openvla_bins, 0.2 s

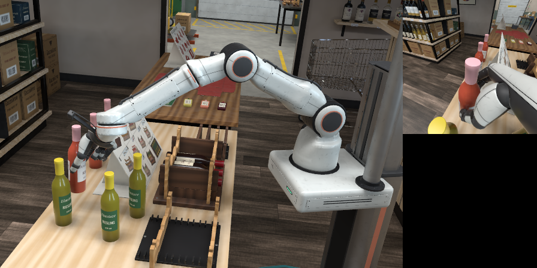R -424 100 1453, -57 75 32, 3 -38 93, 49, tips 21 32 176, 34 101 178, 8 103 177, -14 58 83, -30 57 75. Base. Camera 897, 6 -91 -41

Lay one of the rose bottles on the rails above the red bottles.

160 107 106 114 143 136 64 128 128 128 128 128 128 128 128 128 128 128 127 128 128 127 128 128 128
